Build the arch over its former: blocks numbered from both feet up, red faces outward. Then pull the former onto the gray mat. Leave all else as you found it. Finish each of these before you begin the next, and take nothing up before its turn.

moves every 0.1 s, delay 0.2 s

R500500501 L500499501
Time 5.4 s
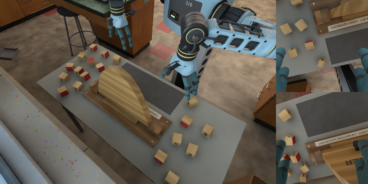C552 R482615426500600500559500419112t519434631i519566631m481566631r481434631e482543500 L540612350500600500441500581112t519566631i519434631m481434631r481566631e616570348

hold
L498501501499502501500
R501499502 L495503501499506503500
R501499502 L490505501498511506500
L485507500497516509500
L480509500496521512500
L475511500494526515500e503506499
L471511500492532518500e504505500
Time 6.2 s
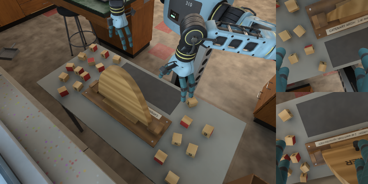C552 R482615426500600500559500419112t519434631i519566631m481566631r481434631e482543501 L536614350493600498453498588112t519566631i519434631m481434631r481566631e616571348

L467511501488537520500e505506500
L463509503485542522500e505509499
L460506506480546524500e506509499
L458502509475550527500e507509500
L458498513470554529500
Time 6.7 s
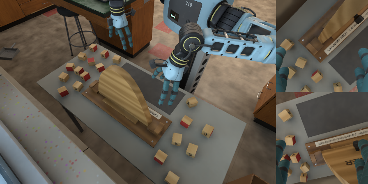C552 R482615426500600500559500419112t519434631i519566631m481566631r481434631e482543501 L524619349469595495494504600112t519566631i519434631m481434631r481566631e617573348

L458492517463556532500
L459486521456557535500
L461479525447557539500
L466473526437556544500
L474472526430552548500
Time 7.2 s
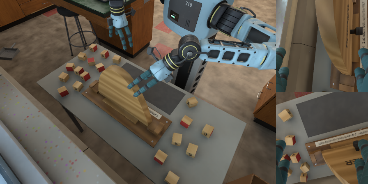C552 R482615426500600500559500419112t519434631i519566631m481566631r481434631e482543501 L503616355426567498554562558112t519566631i519434631m481434631r481566631e620579347

L485477524428546548500
L497487526429541544500
Re499501499 L506498529429539540500e501517500
Re498501499 L515506535424541538500e498515499
L522513543416544539500
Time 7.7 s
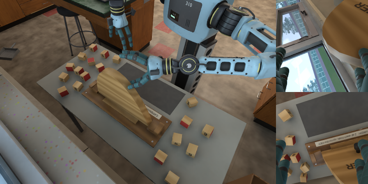C552 R482615426500600500559500419112t519434631i519566631m481566631r481434631e482544501 L494606365403516520503585447112t519566631i519434631m481434631r481566631e622586347

L530519550408549543500
L537526551402555549500
L543533546400562553500
L547539535404567553500
L549544521411572550500e485490498
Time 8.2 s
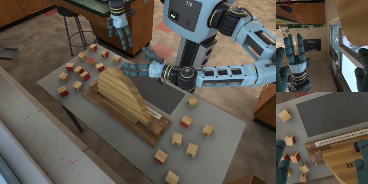C552 R482615426500600500559500419112t519434631i519566631m481566631r481434631e482544501 L505612385427517566433463435112t519566631i519434631m481434631r481566631e620589347

L549545505419575545500e486488497
L548543489426578537500e484485498
L544538474433579529500e485485498
L539529462438577520500e486484499
Re501498499 L532518454444573512500e488485499
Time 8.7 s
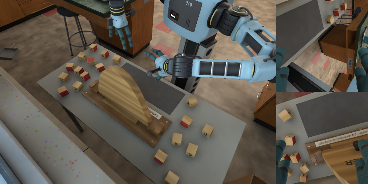C552 R482615426500600500559500419112t519434631i519566631m481566631r481434631e482544501 L526631390474572564491432573112t519566631i519434631m481434631r481566631e616584346

L526508449448567505500e488484500
L520498447453561500500
L515490449457554495500
L511483453462547492500
L508479459466539490500
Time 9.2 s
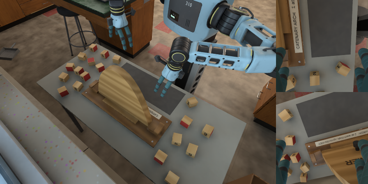C552 R482615426500600500559500419112t519434631i519566631m481566631r481434631e482544501 L539638369499600506577497563112t519566631i519434631m481434631r481566631e613579346

L505478465471532490500
L504479473476525490500
L503481479481518492500
L502485486485513494500
L501490492490508496500
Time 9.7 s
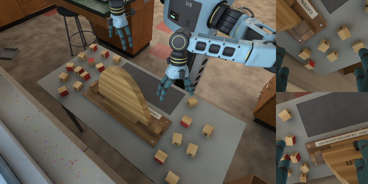C552 R482615426500600500559500419112t519434631i519566631m481566631r481434631e482544501 L542630352503593463599503516112t519566631i519434631m481434631r481566631e612576346

L501495497
hold
L501499500
hold
hold
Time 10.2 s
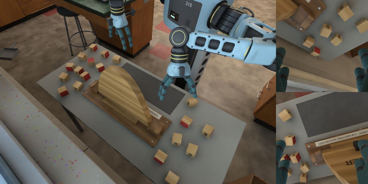C552 R482615426500600500559500419112t519434631i519566631m481566631r481434631e482544501 L542627349503588453600500507112t519566631i519434631m481434631r481566631e611575346

hold
hold
hold
L501499502
L501498503
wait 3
R498499502500495500500t500507500i500493500m500493500r500507500
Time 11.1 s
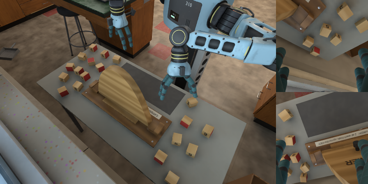C552 R482615426500600500559500419112t519434631i519566631m481566631r481434631e482544501 L542627349503588453600500507112t519566631i519434631m481434631r481566631e611575346

R495497504501488500500t500512500i500488500m500488500r500512500
R491496507502478500500t500511500
R487494509502470501500t500511499i500489499m500489499r500511499 L500500501
R484493510503464500500t500511500i500489500m500489500r500511500
R482492511503460500500t500511500i500489500m500489500r500511500
R481492512504457500500t500512500i500488500m500488500r500512500
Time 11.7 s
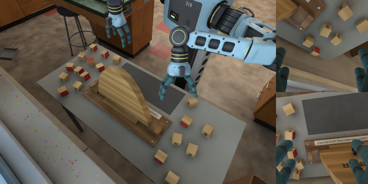C552 R479614428500600502578502437087t519449631i519552631m481552631r481448631e480546502 L542627349503588453600500507112t519566631i519434631m481434631r481566631e611575346

R482492512504457499500t500510500i500489500m500489500r500511500
R483492512504459499500i500490500m500490500r500510500e495506503 L501499501
R485493510504464499500i500497500m500497500r500503500
R488494508503472499500t500508499i500489499m500489499r500511499
R492496506502480500500t500501500i500499500m500499500r500501500
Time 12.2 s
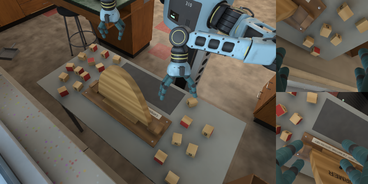C552 R471610432499600507600502492057t519464631i519537631m481537631r481463631e477549505 L542627349503588453600500507112t519566631i519434631m481434631r481566631e611575346

R495497504501488500500t500499500
Ri500504500m500504500r500496500
hold
hold
R501500501
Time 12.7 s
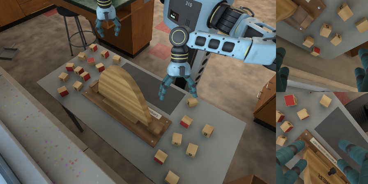C552 R468609434497600508599501516054t519465631i519535631m481535631r481465631e477550505 L542627349503588453600500507112t519566631i519434631m481434631r481566631e611575346

hold
hold
hold
R501499502
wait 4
B506498505
B517496515
R499501500 B528494525
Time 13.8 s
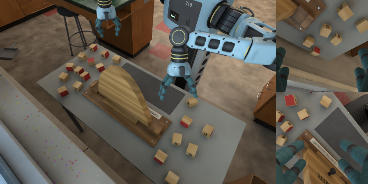C552 R468609433497600508599502517056t519464631i519536631m481536631r481464631e476550505 L542626349503588453600500507112t519566631i519434631m481434631r481566631e611575346

B538492533
B546490540
B550489544
B551489545
B549489543
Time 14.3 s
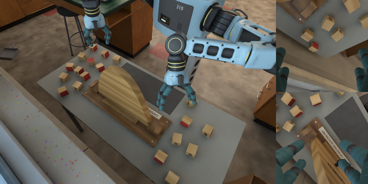C552 R454609410496600508596501529056t519464631i519536631m481536631r481464631e453550482 L538627335510588454598500520112t519566631i519434631m481434631r481566631e607575342

B544490539
B537492533
B527494524
B516497513
hold
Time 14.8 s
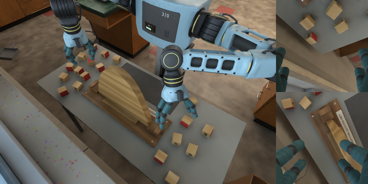C552 R443609383495600508591501541056t519464631i519536631m481536631r481464631e433550456 L537627321516588456595500533112t519566631i519434631m481434631r481566631e605575337

hold
hold
hold
hold
hold
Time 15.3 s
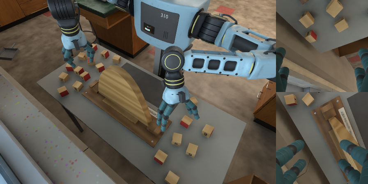C552 R443609382495600507591502542056t519464631i519536631m481536631r481464631e432550454 L537626320516588455594500533112t519566631i519434631m481434631r481566631e604575336

hold
hold
R498503503501494500500
R493508503502486500500
R488515504503477499500
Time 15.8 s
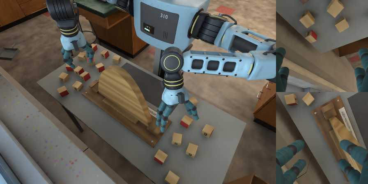C552 R443609382495600508590501543056t519464631i519536631m481536631r481464631e432550454 L537627320516588456594500533112t519566631i519434631m481434631r481566631e604575336

R484519505504469498500
R481523506504463498500
R479526507505458498500
R479527507506456497500
R478528507507455497500e493516499
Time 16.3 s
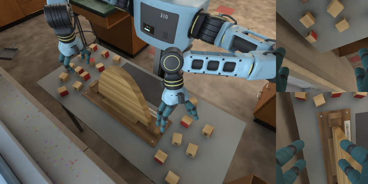C552 R437616384494599510568497574056t519464631i519536631m481536631r481464631e429555454 L537627320516588456594500533112t519566631i519434631m481434631r481566631e604575336

R478528507507455497500e494514499
R478528507507455496500
R478527508507455496500
R478527508507455495500
R477528507507455495500
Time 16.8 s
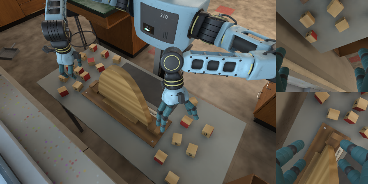C552 R427629386490598516502484599056t519464631i519536631m481536631r481464631e426563453 L537627320516588456594500533112t519566631i519434631m481434631r481566631e604575336

R477528507508455494500
R477528507508455494500
R478528507509455494500
R478528507509455494500e498513495
R478528507509455493500e499512494
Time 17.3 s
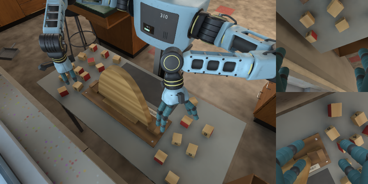C552 R417641389488597520440476577056t519464631i519536631m481536631r481464631e423570453 L537627320516588456594500533112t519566631i519434631m481434631r481566631e604575336

R478528507509456492500
R478527507510456492500
R478527507510456492500
R478527507510456491500
R478528507511456491500
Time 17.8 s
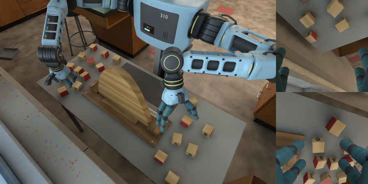C552 R407653392484596525405479521056t519464631i519536631m481536631r481464631e423576451 L537627320516588456594500533112t519566631i519434631m481434631r481566631e604575336

R478528507511457491500
R480525507510460491500
R482522506509465492500
R486517505507472493500
R489513504505479495500
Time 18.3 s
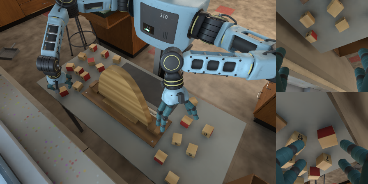C552 R398665394481594529408494461056t519464631i519536631m481536631r481464631e423583448 L537627320516588456594500533112t519566631i519434631m481434631r481566631e604575336

R494508503503487497500
hold
hold
R501499501500499500500
hold
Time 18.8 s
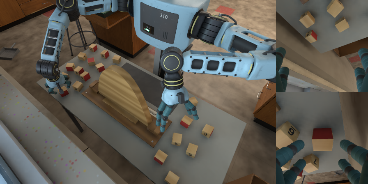C552 R395668395480593530417500444056t519464631i519536631m481536631r481464631e423585447 L537627320516588456594500533112t519566631i519434631m481434631r481566631e604575336

hold
R498507504
R496516507
R493526510
R492532511
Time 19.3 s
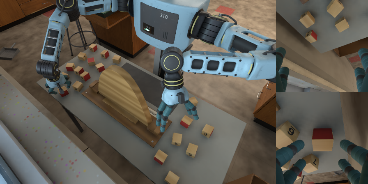C552 R394670396480593530417500443056t519464631i519536631m481536631r481464631e423586447 L537627320516588456594500533112t519566631i519434631m481434631r481566631e604575336

R494530509
R496524506t500506500i500494500m500494500r500506500
R499515503t500512500i500488500m500488500r500512500
R500508502t500512500i500488500m500488500r500512500
Rt500512500i500488500m500488500r500512500
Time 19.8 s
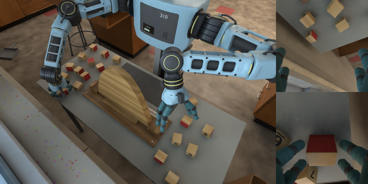C552 R392681399480593530417501444047t519469631i519532631m481532631r481468631e424592446 L537627320516588456594500533112t519566631i519434631m481434631r481566631e604575336

R501501501t500502499i500497499m500498499r500502499
Rt500505498i500491498m500492498r500507498
Rt500508497i500486496m500486496r500512496
Rt500509497i500484496m500485496r500513496
Rt500509498r500513497
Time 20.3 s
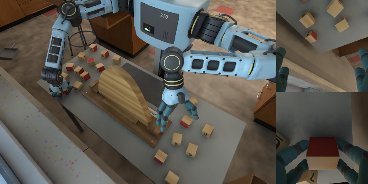C552 R392682399480593530417500444040t519473631i519529631m481529631r481472631e424593446 L537627320516588456594500533112t519566631i519434631m481434631r481566631e604575336

R501495501i500486497
R501487501e499491501
R501473501e497481504
R501458502499501500500e496474510
R504447508498507501500e493472520
R509442518495516503500e491470535
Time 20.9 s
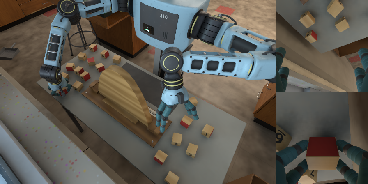C552 R392675399479593529418500443040t519473631i519529631m481528631r481472631e423587448 L537627320516588456594500533112t519566631i519434631m481434631r481566631e604575336

R514440528492525504500e491469547
R519442536489533506500e493473556
R521446540489537505500e497478559
R521451539490537505500
R518460533492531503500
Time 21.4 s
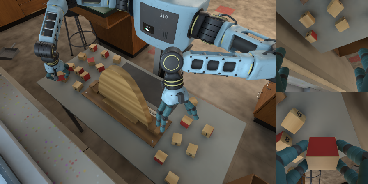C552 R397654408482595525405490470040t519473631i519529631m481528631r481472631e420577463 L537627320516588456594500533112t519566631i519434631m481434631r481566631e604575336

R513470525494524502500
R508481516497516501500
R505490509
hold
hold
